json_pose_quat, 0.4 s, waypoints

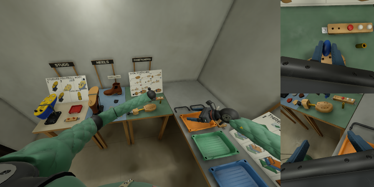R 618 -316 241, 44 63 -64, 82 -57 0, 104. L 885 8 85, 55 5 -83, 3 -100 -3, 23. Base. Camera 144 6 825, 74 11 -66, 14 -99 0
{"right": {"position": [0.618, -0.316, 0.241], "rotation": [0.195, -0.804, -0.418, -0.376], "gripper": 0.104}, "left": {"position": [0.885, 0.008, 0.085], "rotation": [0.021, -0.957, -0.010, -0.290], "gripper": 0.023}, "base": [0.000, 0.000, 0.000]}

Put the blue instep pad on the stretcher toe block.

{"right": {"position": [0.619, -0.315, 0.240]}, "left": {"position": [0.832, 0.021, 0.099], "rotation": [0.081, -0.910, -0.214, -0.346], "gripper": 0.000}}
